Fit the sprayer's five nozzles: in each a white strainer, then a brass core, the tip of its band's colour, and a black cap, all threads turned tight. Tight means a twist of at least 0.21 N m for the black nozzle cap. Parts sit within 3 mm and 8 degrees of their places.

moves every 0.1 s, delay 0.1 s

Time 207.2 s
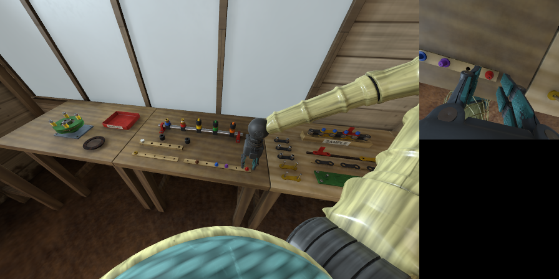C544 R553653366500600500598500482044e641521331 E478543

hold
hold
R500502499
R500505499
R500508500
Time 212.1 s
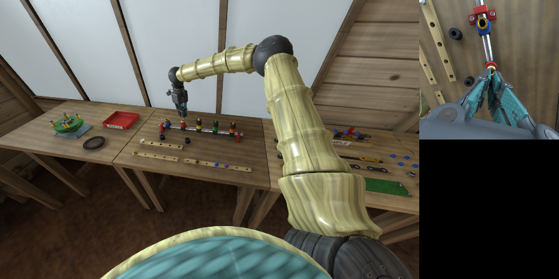C544 R459630446500600499559501580007e551532377 E478543

R498502502501495500500
R499501500
hold
R500500500
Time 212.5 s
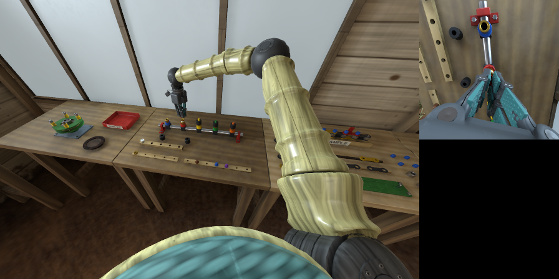C544 R458631447500600500554500584007e549534378 E478543

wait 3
R500504500
R500507500
R500508500
R499507500
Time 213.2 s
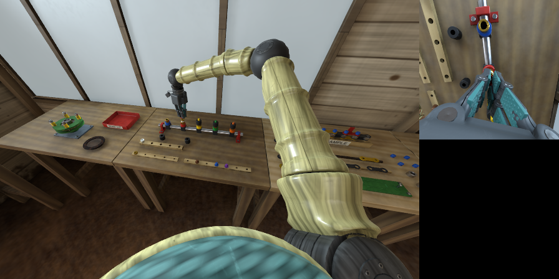C544 R458633447500600500554500584007e549535378 E478543

R500505500
R500503500
hold
R500501499
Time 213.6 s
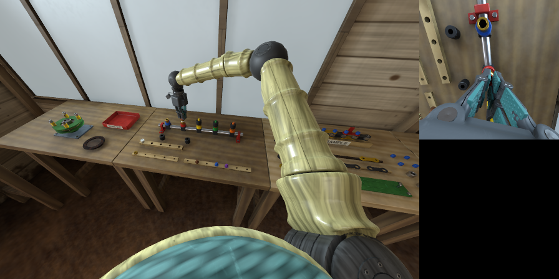C544 R458635447500600500554500584007e549536378 E478543

hold
hold
hold
R500499500500500500537
hold
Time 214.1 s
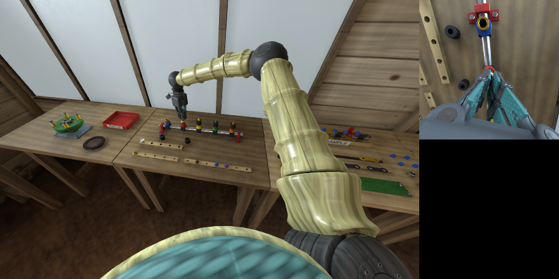C544 R458635447500600500554500584007e549536378 E478543

R499498500
R499497499
R500491499
R500484499500499500500
